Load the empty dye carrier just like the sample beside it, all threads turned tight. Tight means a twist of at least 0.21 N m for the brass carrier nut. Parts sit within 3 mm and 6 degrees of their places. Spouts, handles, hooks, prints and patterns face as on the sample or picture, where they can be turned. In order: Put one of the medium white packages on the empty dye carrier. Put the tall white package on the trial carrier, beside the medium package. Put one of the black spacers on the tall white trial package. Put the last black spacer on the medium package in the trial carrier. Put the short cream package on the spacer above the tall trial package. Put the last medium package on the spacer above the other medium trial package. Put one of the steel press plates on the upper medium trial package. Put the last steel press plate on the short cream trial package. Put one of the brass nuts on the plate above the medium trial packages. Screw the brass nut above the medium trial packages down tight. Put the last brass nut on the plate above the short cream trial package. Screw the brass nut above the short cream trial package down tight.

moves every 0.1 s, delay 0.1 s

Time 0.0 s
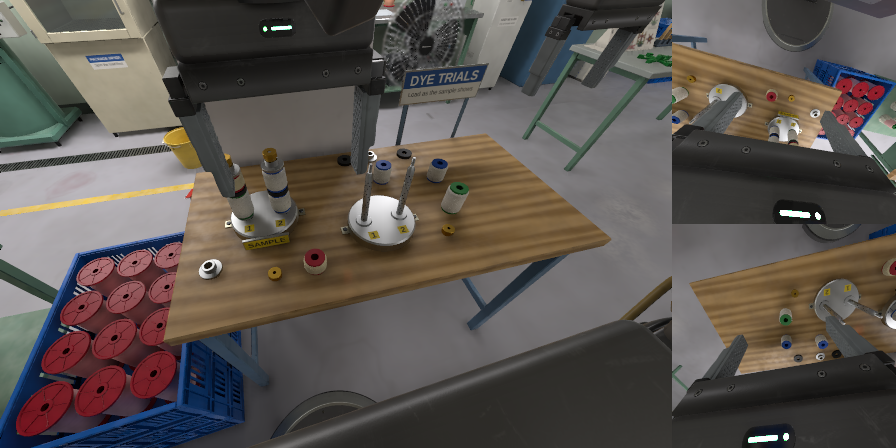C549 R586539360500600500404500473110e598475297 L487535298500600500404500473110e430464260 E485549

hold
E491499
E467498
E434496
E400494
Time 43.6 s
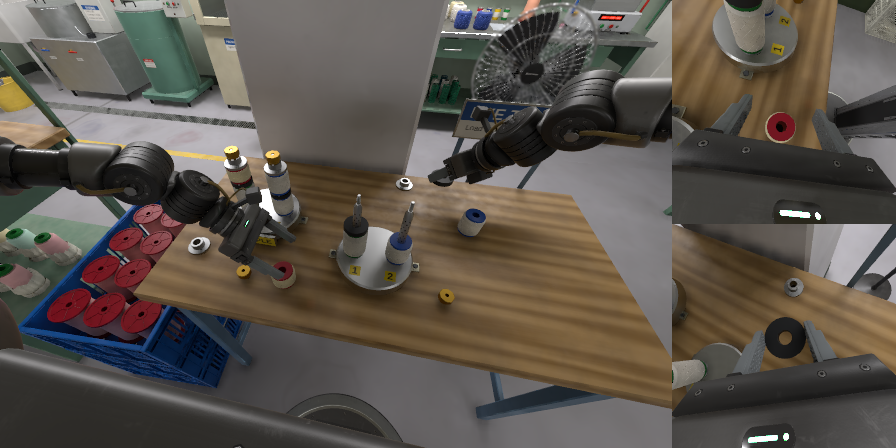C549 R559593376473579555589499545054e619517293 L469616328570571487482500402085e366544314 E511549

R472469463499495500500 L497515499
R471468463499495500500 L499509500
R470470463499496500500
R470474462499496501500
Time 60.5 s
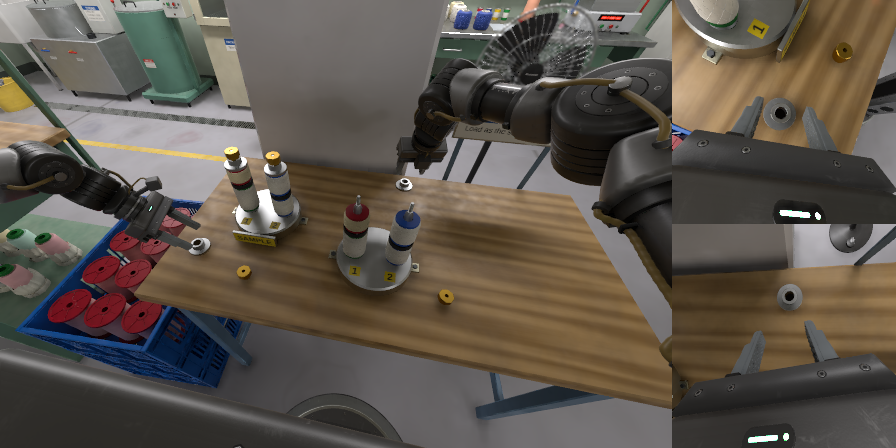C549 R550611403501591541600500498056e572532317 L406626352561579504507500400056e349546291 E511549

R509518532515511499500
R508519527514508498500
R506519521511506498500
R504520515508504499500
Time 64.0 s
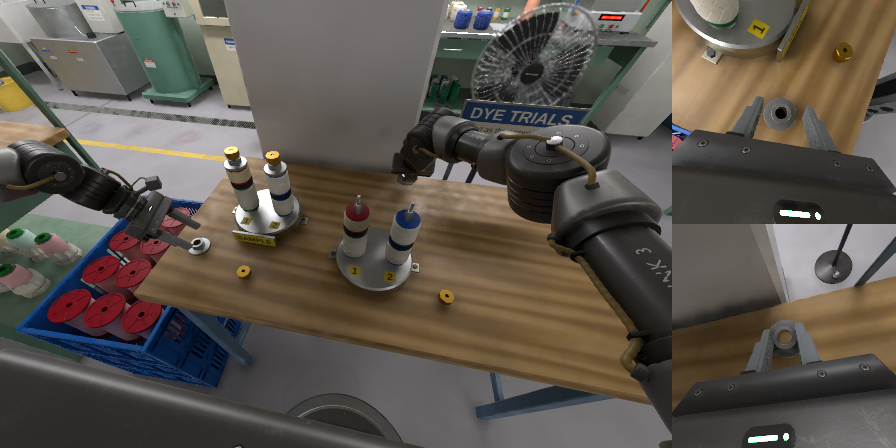C549 R553623414512578561598500480031e568550319 L406626352561579504507500400056e349546291 E511549

R489459459
R489461457e524461490
R488462456
R488463456
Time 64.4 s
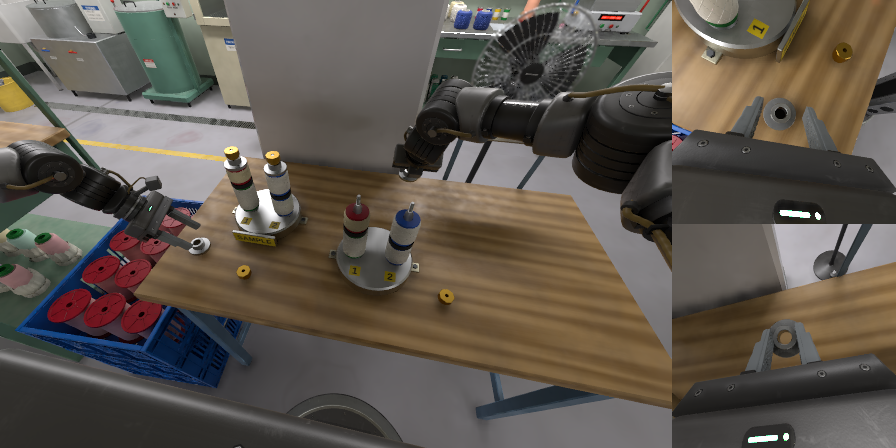C549 R549606398512578561598500481031e581534316 L406626352561579504507500400056e349546291 E511549

R488463456
R489462455e506465488
R488462455e499454484
R488463455e492446480
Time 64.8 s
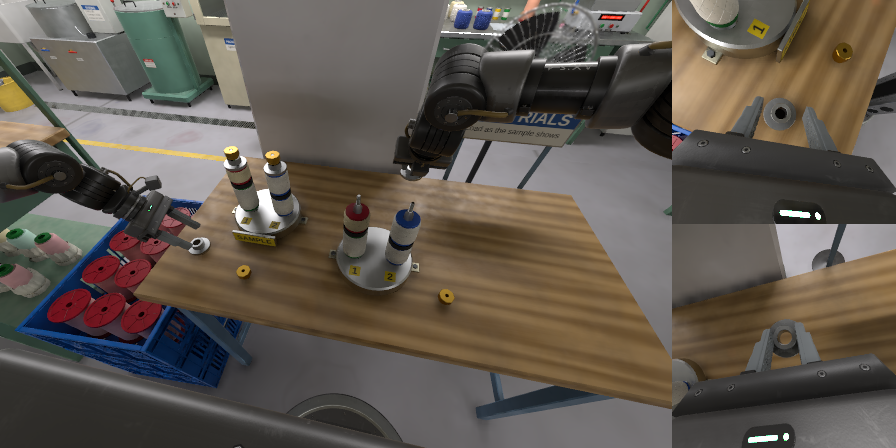C549 R543589378512578561598501481031e586516310 L406626352561579504507500400056e349546291 E511549

R488464454e487443476
R488466453499500500500e487448474
R488470453e488456474
R488473453e485457471
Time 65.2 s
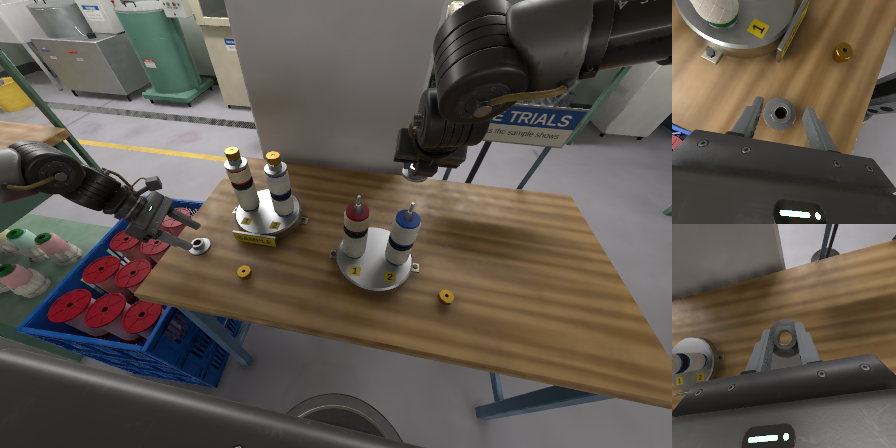C549 R539577362512578561598500481031e583499302 L406626352562579504507500400056e349546291 E511549

R489481457e484465475
R490490463e486476482
R492500473
R495505480
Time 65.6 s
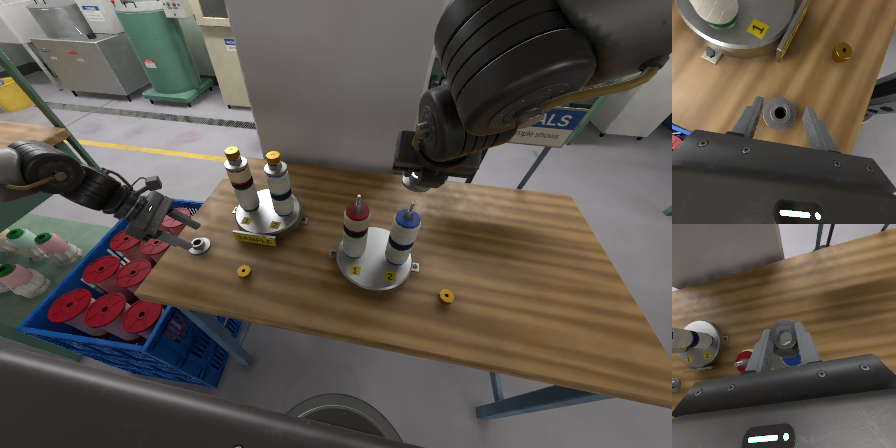C549 R535571346512578561598500481031e578485293 L406626352562579504507500400056e349546291 E511549

R497508487
R498509491
R498506495
hold
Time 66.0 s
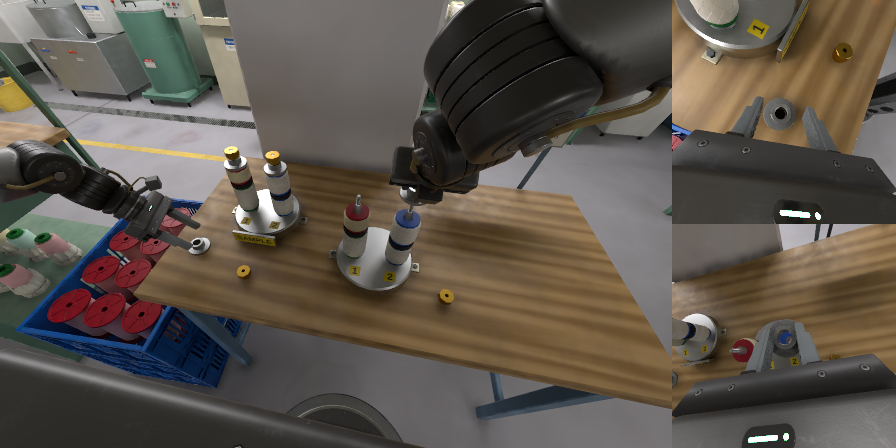C549 R533574341512579561598500481031e574485293 L406626352561579504507500400056e349546291 E511549

hold
hold
R501503500 L501503500
R501507500 L501507501
R501513500500500499500 L501512501
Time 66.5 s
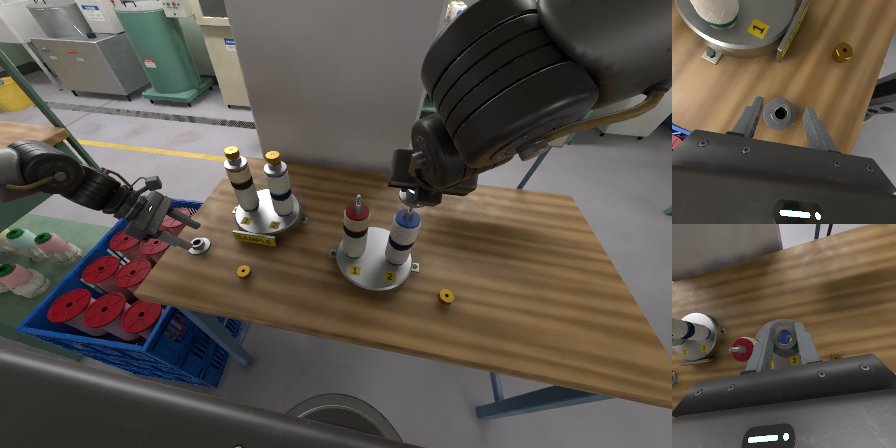C549 R533574341512579561598500481031e574485293 L406626352561579504507500400056e349546291 E511549

R501517500 L501515501
R500519499 L501513500
R500519500 L501509500500499500460
R501517499 L500504500500499500460
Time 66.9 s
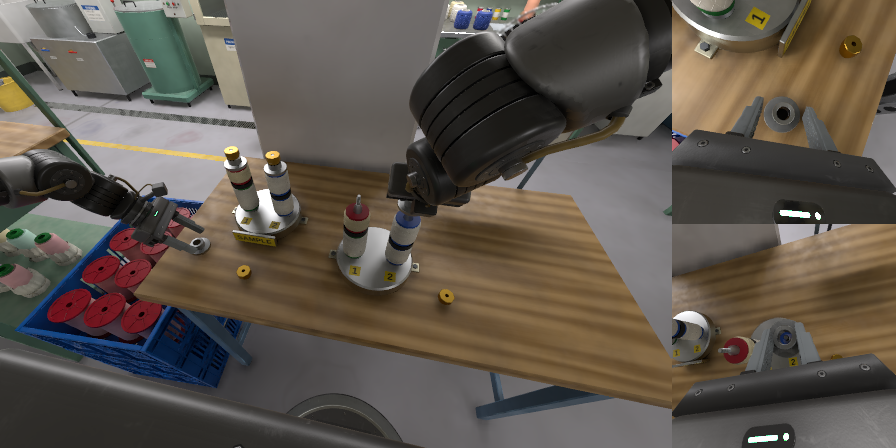C549 R534581340512579561598500481031e572489297 L406631353561579504507500400056e350548293 E511549

R501515499 L500502499500500500460
R500511499 L500500499500500500460
R500508500500500500519 L500500499500500500469
R500504500
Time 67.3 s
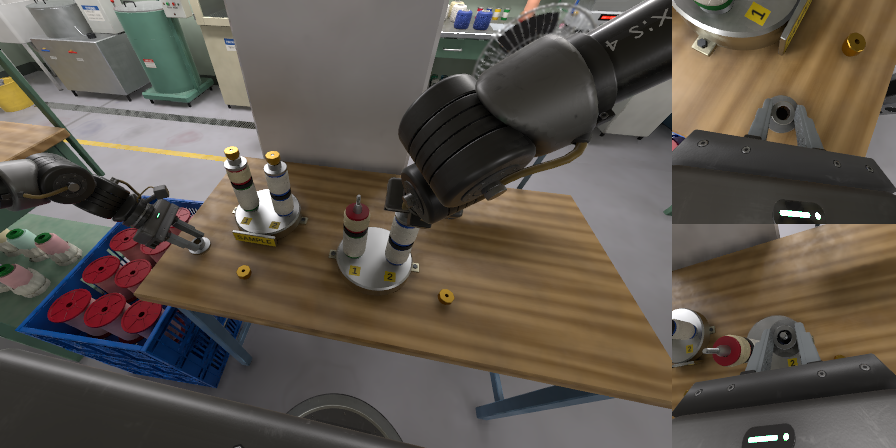C549 R534587341512578561598500481031e570493300 L406632353562579504507500400031e350548293 E511549

hold
hold
hold
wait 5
R500495496e500493495 L501494500
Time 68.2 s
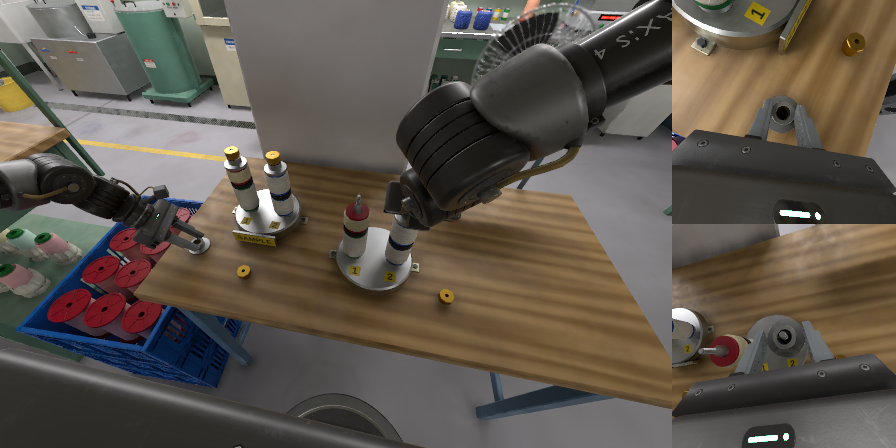C549 R534588341512578561598500481050e570494301 L406632353562579504508500400031e350548293 E511549

R500490490499500500500e500488491 L502488500
R505486482498500500500e505484487 L506478500501500500500
R513487475497501501500e513483485 L511470499
R525497472493503502500 L519463498
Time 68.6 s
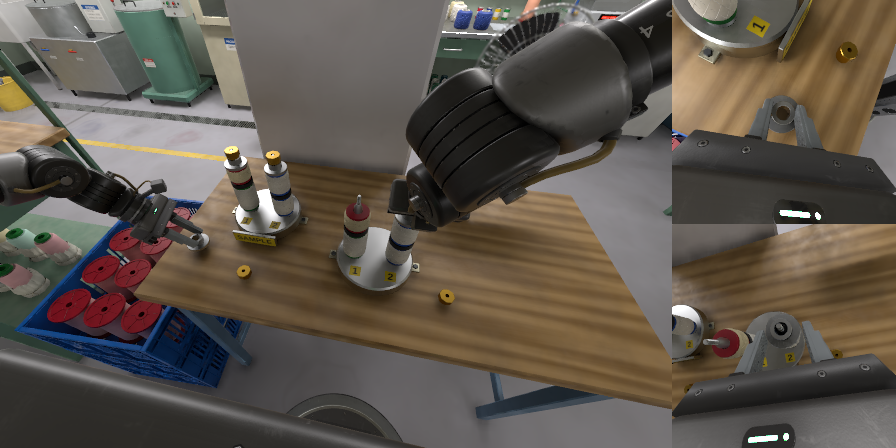C549 R535584336512580559598499481050e571490298 L408627353561579505508500400031e350547292 E511549

R534510472488505503506 L527460497
R539522475484506504500 L532461498
R537530478482507505500 L534464498
R531536480481507505500 L535464497
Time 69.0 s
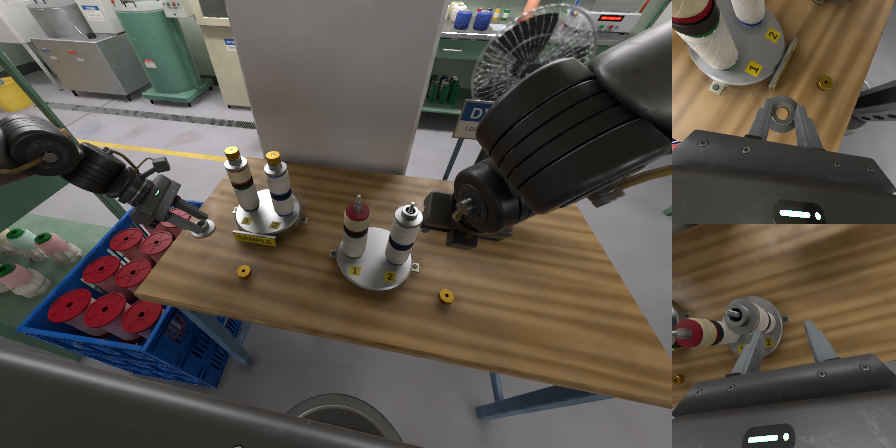C549 R548589325512589544597500474056e585490295 L418612352561579505508501400031e349544291 E511549

R524540483481507506500e538532506 L537462496
R517543486482507506500 L538460496
R512546489483507507500 L540460497
R509547491484507506500 L540462497e515478517
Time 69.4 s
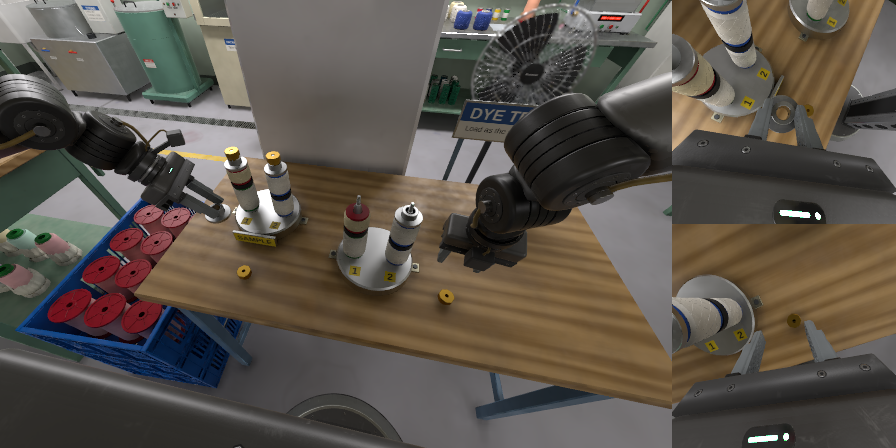C549 R557606319507598519593500464056e601503297 L433596350561579505508501400031e352538296 E511549

R507546493486506506500 L542463497
R504539495490504504500 L544465496
R503530496495502502500 L545469495
R501522498498501501500 L547472495
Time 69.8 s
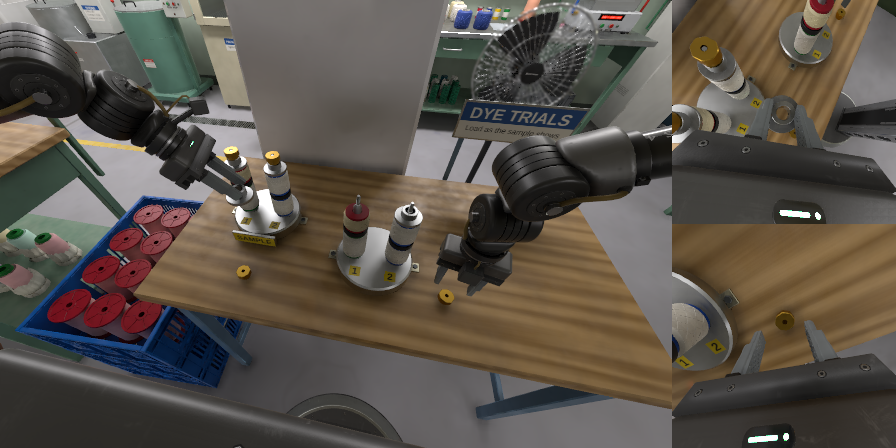C549 R559625316501600500591499458056e608522302 L453580349561579505508500400031e361527305 E511549

R500515499 L549475495
R500508500 L551479495e532477524
L553484495e537476524
L554490495
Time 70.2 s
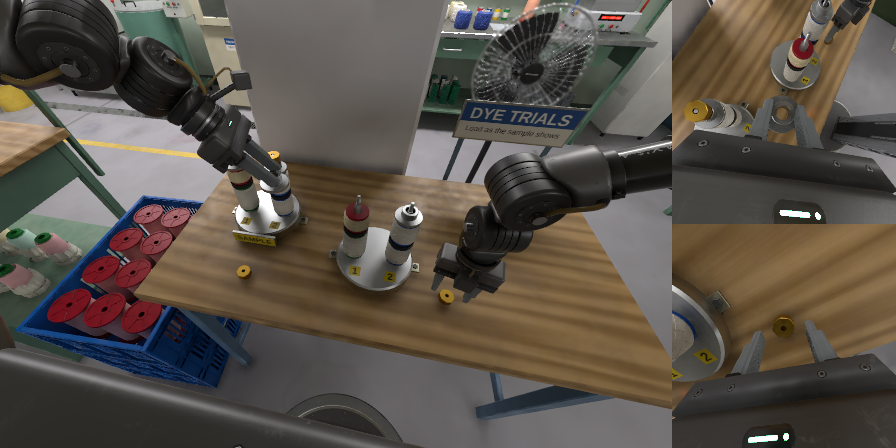C549 R560629316500600500590500457056e609526303 L471572347561579505508500400031e370521313 E511549

L554494495
L553497495
R500500500 L551498495
L543500496
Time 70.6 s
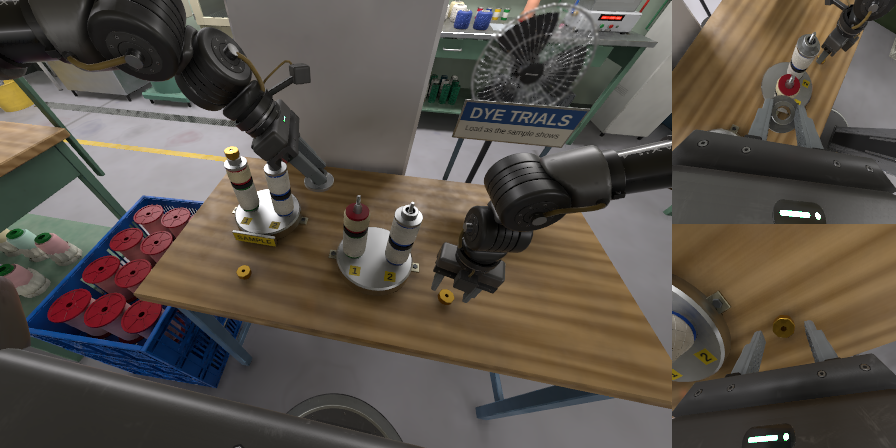C549 R560629316500600500590500457056e609526303 L493570345561579505508500400031e387514323 E511549

L534502497500501500500
L525503498
L519504498e518497506
L513506498
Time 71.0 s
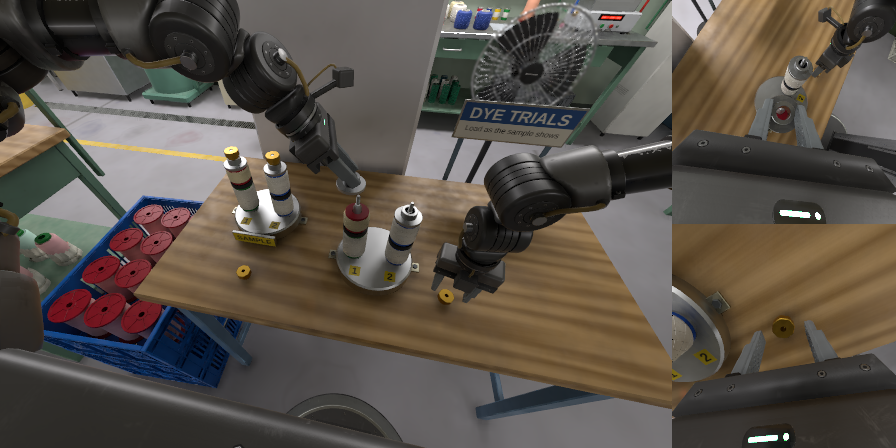C549 R560629316500600500590500457056e609526303 L506572344561579504507500400031e401513330 E511549

L509506499
L504505499
hold
hold
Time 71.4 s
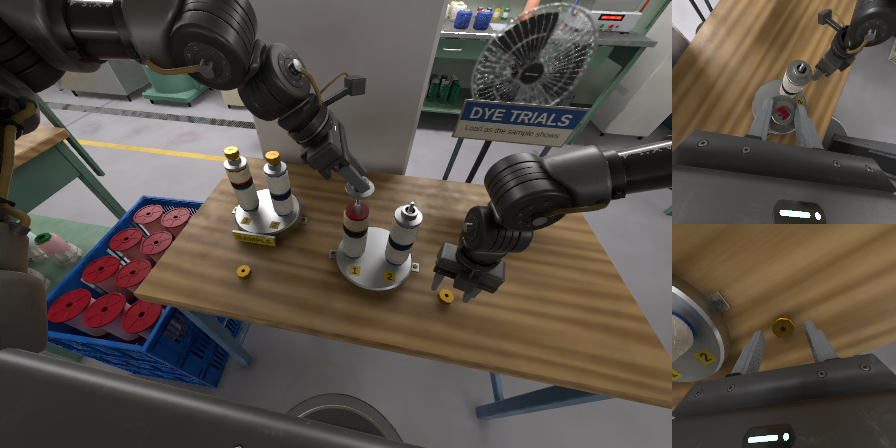C549 R560629316500600500590500457056e609526303 L510574344561579504507500400031e405513331 E511549

hold
hold
R500503500500499500500 L500502500
R499507500500497500500 L500507500
R499512500500496501500e498507503 L499513500
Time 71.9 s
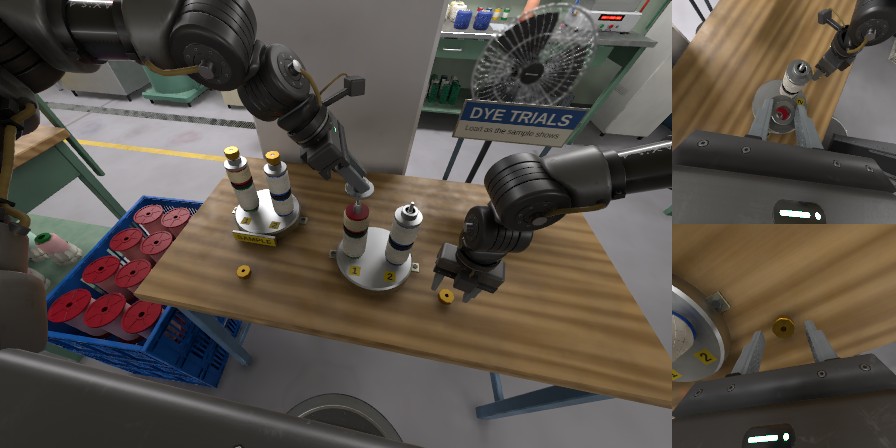C549 R560629316500600500591500458056e609526304 L509574344561579504507500400031e405513331 E511549

R499515500500496501500 L499517500
R499514500500497500500 L500519500
R500510499500498500460 L500518500
R500505500500500500460 L500517499
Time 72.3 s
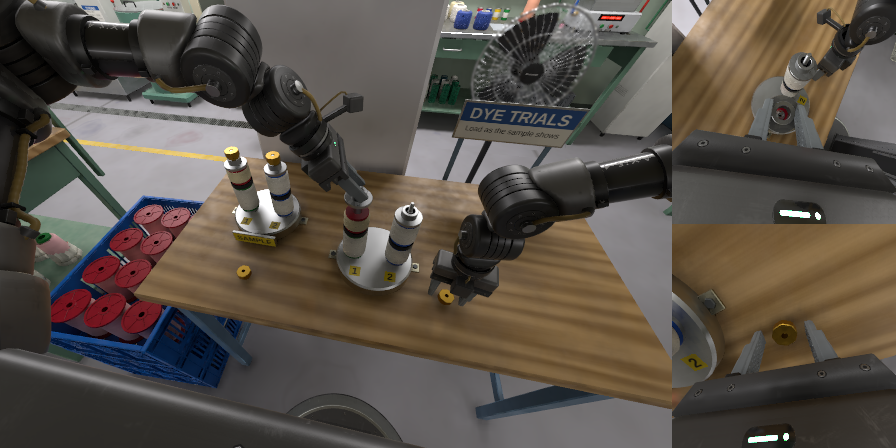C549 R559635316500600500593500462056e608530305 L509581344561579504507500400031e405517333 E511549

R500502500500500500460 L500514499500499499500
R500500500500500500460 L500511499
R500499500500500500469 L499508500500500500519
hold
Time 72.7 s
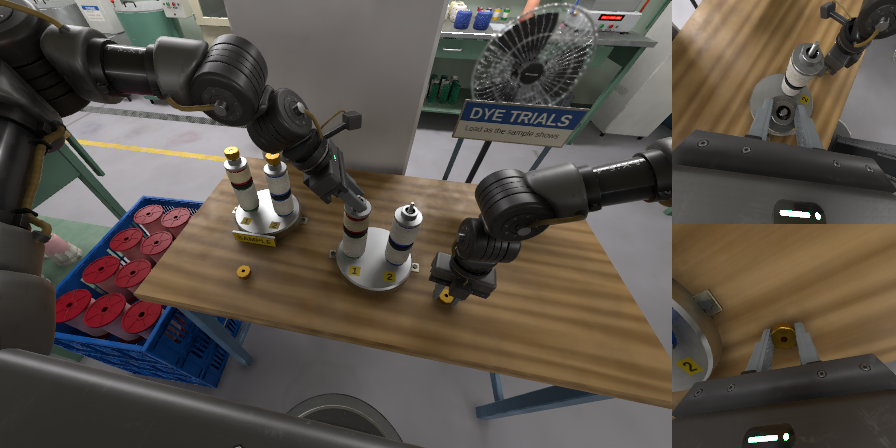C549 R559636316500600500593500463030e608531305 L509587344562579505507500400031e405521335 E511549

hold
hold
L500500500
hold
hold
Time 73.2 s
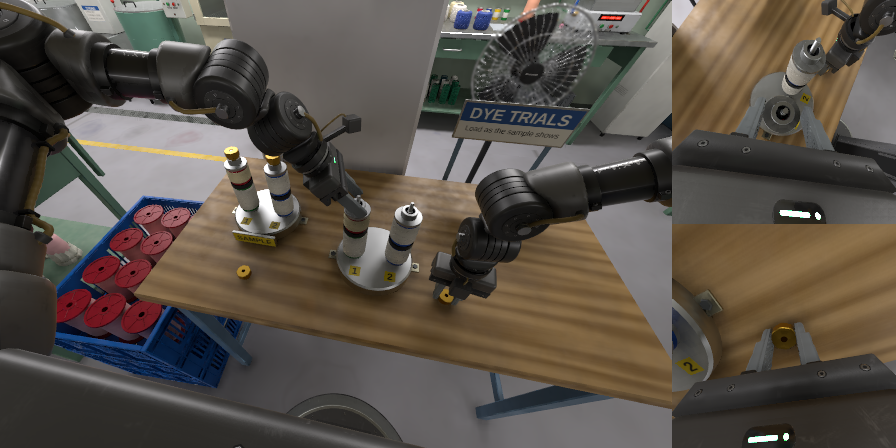C549 R559636316500600500593500463030e608531305 L509588344561579504507500400050e406522335 E511549

hold
R500500499
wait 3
R500494500 L496495499
R500487500501500500500 L491491499
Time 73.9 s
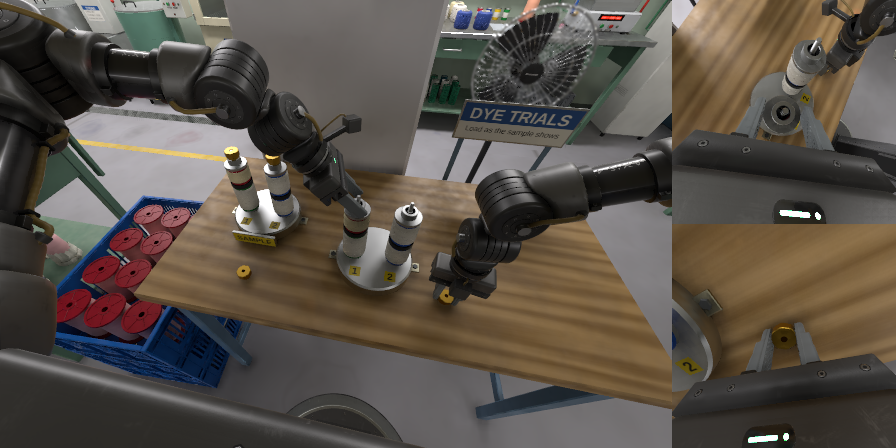C549 R559636316500600500593500463030e608531305 L509588344561579504507500400050e405522335 E511549

R500475500 L481488497
R499465500500498499500 L471490495500500502500
R497456502500491500500 L459500493500500506500e473490485
R495453503500481500500 L451514492499500511506
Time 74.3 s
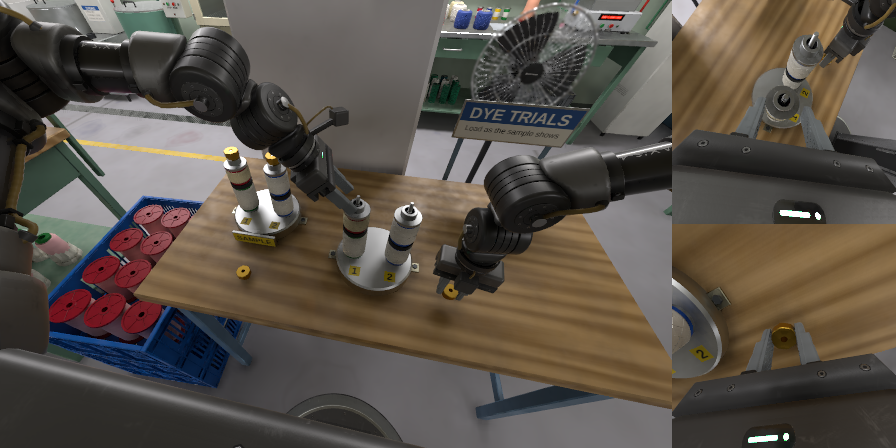C549 R559627316500600501593500464030e608524303 L502584343561579504507500400050e399520332 E511549

R494457505500471500500e494465488 L448526491499500514500
R493464506499464499500e491470491 L449531490499500516500
R492469508500461500500e490475492 L449534490499500517500
R491472508500462500500 L450534490498500518500
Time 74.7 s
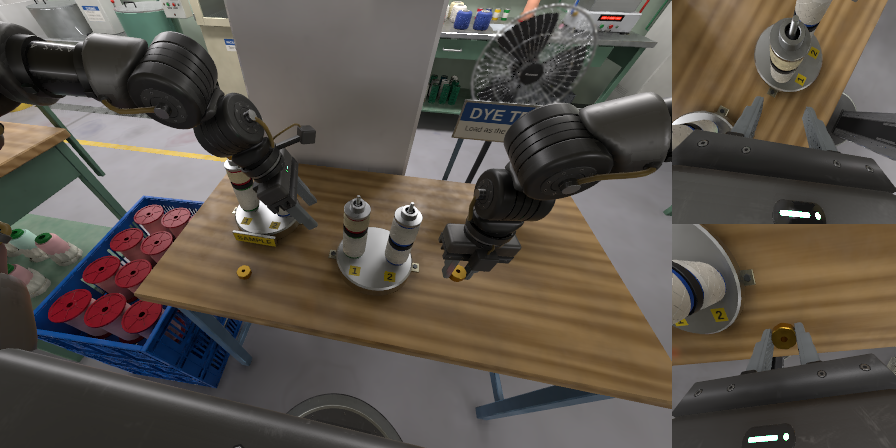C549 R557610318500600500600500500030e607510298 L482593339546589504507500400056e390518327 E511549

R491474508500461500500 L449533490498500518500
R491476508500461500500 L449533490499500518500
R490476509500461500500 L449533491499500517500e498504500
R490477508500461500500 L452533491499500516500
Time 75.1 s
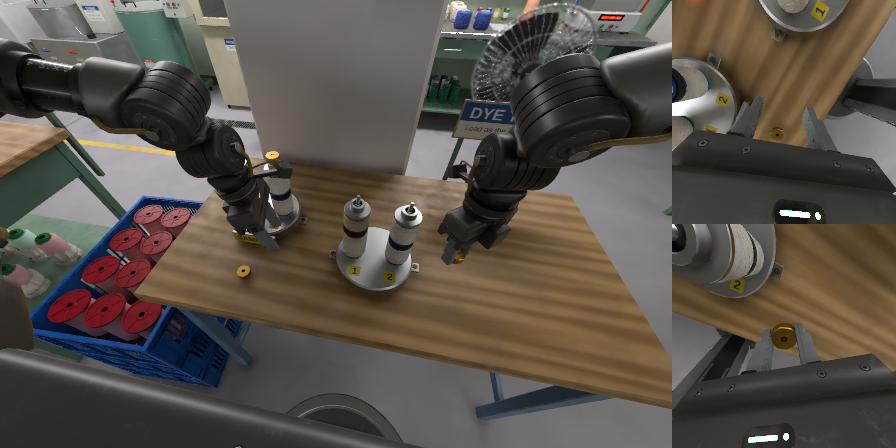C549 R553599321500600500586500552030e603503296 L462606335523597502507500400056e387520326 E511549

R490478508500461500500e486482494 L458532492499500514500
R490478509500461500500 L466532492499500511500
R490478510500461500500 L476528495500500508500
R489478510500461500500 L485524497
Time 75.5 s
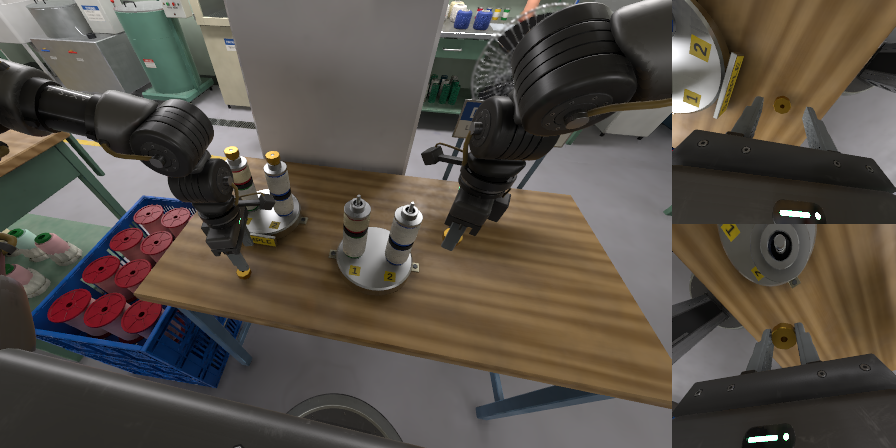C549 R549590324500600500546500589030e598495294 L444620332504600500507500400056e386524327 E511549

R489479510500461500500 L493519499500499502500
R488479510500461500500 L497515499
R486478512500460500500e478483495 L499508499
R485478513500461500500
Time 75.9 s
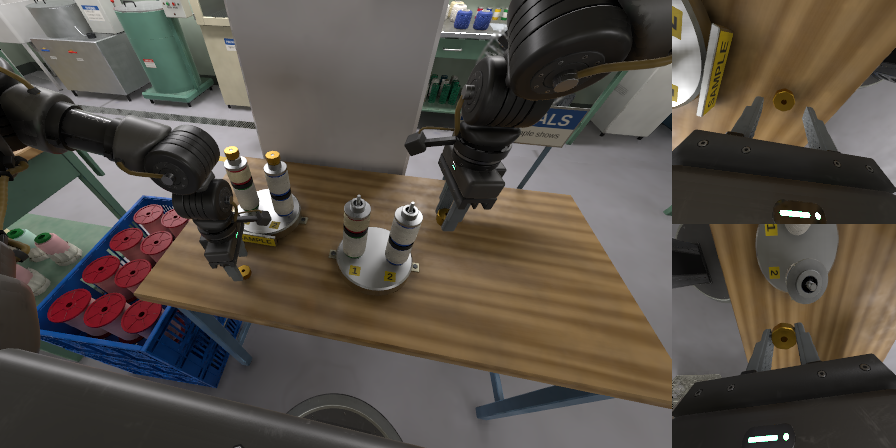C549 R545581329500600500493500600030e592490292 L440628331500600500508500400056e387530329 E511549

R485479513500463499500 L500500500
R484480514500465500500
R485482514501469500500
R486486513501475500500
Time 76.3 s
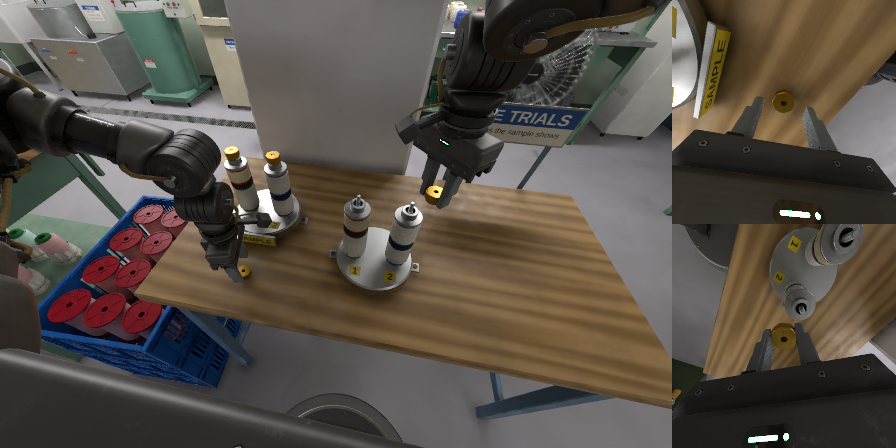C549 R538573334500600500444500583030e582484291 L440629331500600500508500400056e387531329 E511549

R489494510500484500500
R491500508500491500500
R495502504500496500500
hold
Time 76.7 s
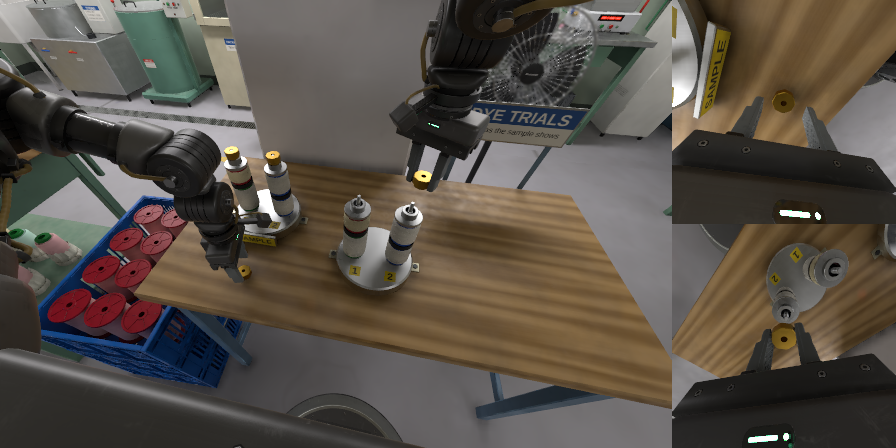C549 R534570339500600500424500565030e575483291 L440629331500600500508500400056e387531329 E511549

hold
hold
R500500500
hold
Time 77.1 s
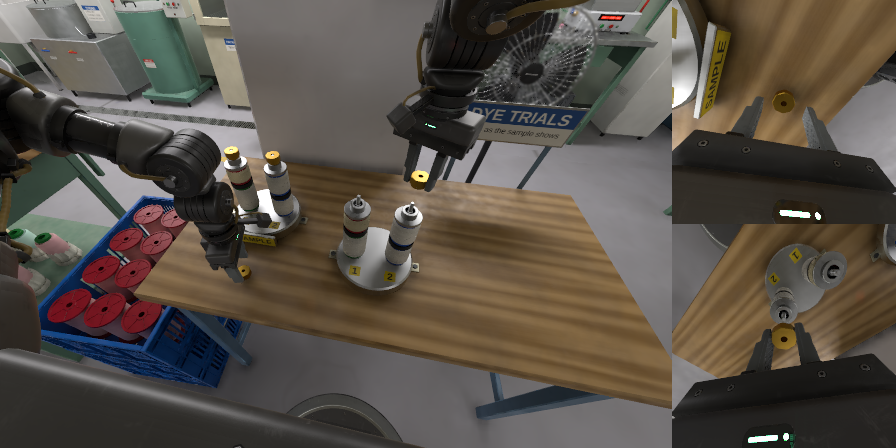C549 R533570339500600500424500565030e575483291 L440629331500600500508500400056e387531329 E511549

hold
hold
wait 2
R500503500
R500507499
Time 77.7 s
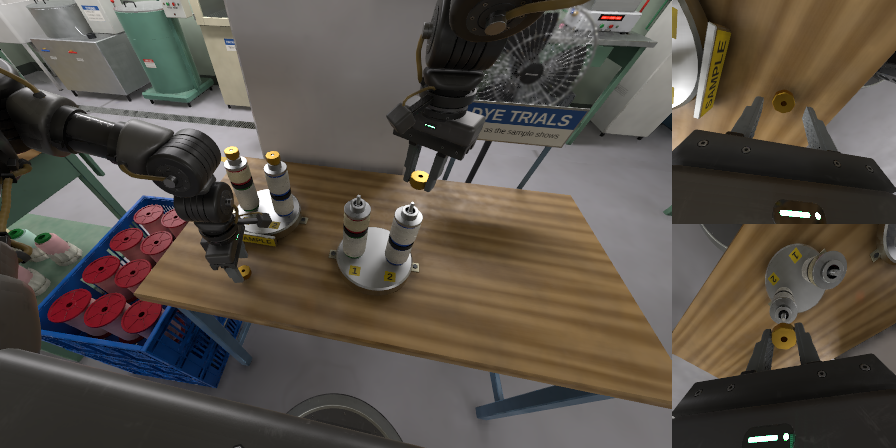C549 R533570339500600500424500565030e575483291 L440629331500600500508500400056e387531329 E511549

R501514499
R501519499
R500520499
R500516499
